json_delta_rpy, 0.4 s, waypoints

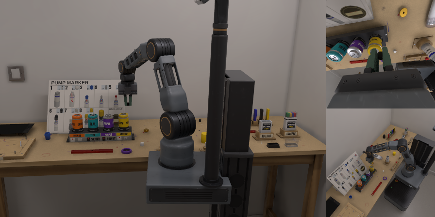R 298 -387 184, 0 0 -100, -99 -11 0, 13. Base. Camera 130 1247 647, -1 -96 -29, -100 1 1

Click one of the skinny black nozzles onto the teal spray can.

{"arm": {"position": {"x": 100.1, "y": 19.4, "z": 0.0}, "rotation": {"roll": -0.3, "pitch": -0.7, "yaw": -0.4}, "grip": 0.00}, "base": {"forward": 0.2, "left": 0.0, "turn_left": -0.1}}
